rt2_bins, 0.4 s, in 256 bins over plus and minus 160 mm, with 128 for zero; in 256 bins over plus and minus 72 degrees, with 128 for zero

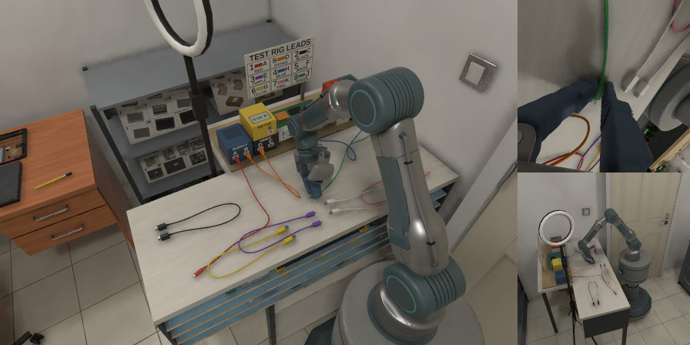R 451 -14 16, -39 -2 -92, -92 -7 39, 12. Base. Camera -101 427 873, 63 -27 -73, -45 -89 -6

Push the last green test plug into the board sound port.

0 126 128 123 128 128 128 220 128 128 128
